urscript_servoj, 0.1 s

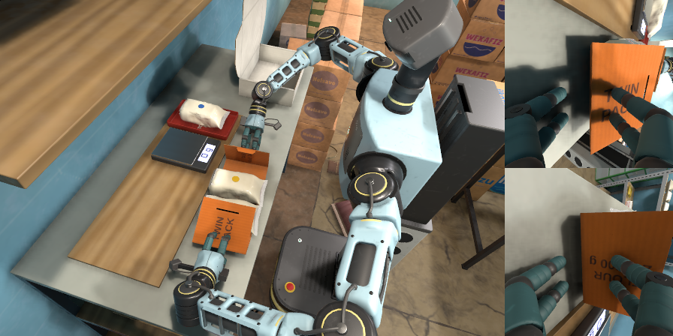R joints 82 56 -106 109 -45 37 104, 413 -50 863, -6 81 -58, -4 58 82, 54, tips 18 -35 131, 19 35 131, -19 35 131, -19 -35 131. L joints 61 89 -86 97 -33 66 -105, 390 315 861, 6 -82 -57, 3 -57 82, 54, tips 19 35 131, 19 -35 131, -19 -35 131, -19 35 131. Torso joints 645. Base. Camera 242 656 1636, 14 -63 -76, -96 -28 6
servoj([1.4259, 0.9847, -1.8519, 1.9096, -0.7931, 0.6398, 1.8205]) # right
rq_move(132) # right
set_thumb([0.018, -0.035, 0.131]) # right
set_index([0.019, 0.035, 0.131]) # right
set_middle([-0.019, 0.035, 0.131]) # right
set_ring([-0.019, -0.035, 0.131]) # right
servoj([1.0630, 1.5552, -1.5043, 1.6982, -0.5752, 1.1470, -1.8315]) # left
rq_move(133) # left
set_thumb([0.019, 0.035, 0.131]) # left
set_index([0.019, -0.035, 0.131]) # left
set_middle([-0.019, -0.035, 0.131]) # left
set_ring([-0.019, 0.035, 0.131]) # left
set_torso([0.645])
set_base([0.000, 0.000, 0.0000])

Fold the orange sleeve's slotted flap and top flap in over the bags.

servoj([1.4376, 0.9084, -1.8712, 1.9089, -0.8257, 0.5759, 1.8885]) # right
rq_move(131) # right
set_middle([-0.019, 0.036, 0.131]) # right
servoj([1.0600, 1.5523, -1.5006, 1.7352, -0.5846, 1.1120, -1.8075]) # left
rq_move(132) # left
set_base([0.000, 0.000, -0.0001])
